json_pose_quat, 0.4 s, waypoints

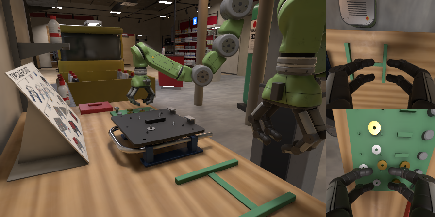R 464 -384 39, 0 1 -100, 100 6 0, 30, tips 18 -23 131, 18 23 131, -18 23 131, -18 -23 130. L 433 310 113, 0 0 -100, -1 100 0, 24, tips 18 20 131, 18 -20 131, -18 -20 131, -18 20 130. Base. Camera 818 536 302, -44 -85 -28, -89 46 0
{"right": {"position": [0.464, -0.384, 0.039], "rotation": [0.002, -0.687, -0.727, -0.005], "gripper": 0.030, "thumb": [0.018, -0.023, 0.131], "index": [0.018, 0.023, 0.131], "middle": [-0.018, 0.023, 0.131], "ring": [-0.018, -0.023, 0.130]}, "left": {"position": [0.433, 0.310, 0.113], "rotation": [0.001, -0.005, 1.000, 0.001], "gripper": 0.024, "thumb": [0.018, 0.020, 0.131], "index": [0.018, -0.020, 0.131], "middle": [-0.018, -0.020, 0.131], "ring": [-0.018, 0.020, 0.130]}, "base": [0.000, 0.000, 0.000]}

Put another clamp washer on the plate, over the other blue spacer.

{"right": {"position": [0.445, -0.446, 0.019], "rotation": [-0.003, -0.837, -0.547, -0.001], "thumb": [0.018, -0.022, 0.131], "index": [0.018, 0.024, 0.130]}, "left": {"thumb": [0.018, 0.021, 0.130], "middle": [-0.018, -0.021, 0.130], "ring": [-0.018, 0.021, 0.130]}}
